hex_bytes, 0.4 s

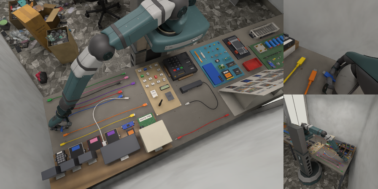R -445 894 133, 6 95 -30, -98 0 -20, 2, tips 18 34 106, 19 57 107, 7 45 64. Base. Camera 1690, 3 93 38, 100 -3 0

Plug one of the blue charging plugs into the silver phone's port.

8557D576D8057F37E1FFA8168D877682C73C77B80080080F800800800
